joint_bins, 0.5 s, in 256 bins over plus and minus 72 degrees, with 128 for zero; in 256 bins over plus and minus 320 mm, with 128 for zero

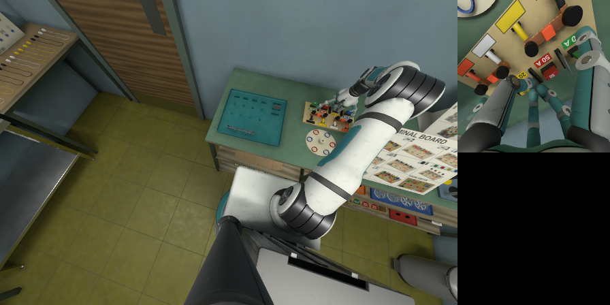R joints 21 56 70 5 45 -22, 725 -238 78, 17 0 -99, 98 -3 17, 7, tips 0 -10 146, 97 -32 141, 8 10 146, -7 9 146, -97 -32 141. Torso joints 698. Base. Camera -3 201 818, 35 10 -93, 28 -96 0

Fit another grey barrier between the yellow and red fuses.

128 129 130 127 123 128 0 128 128 128 128 128 128 128 128 128 128 128 128 128 128 128 128 128 128 128
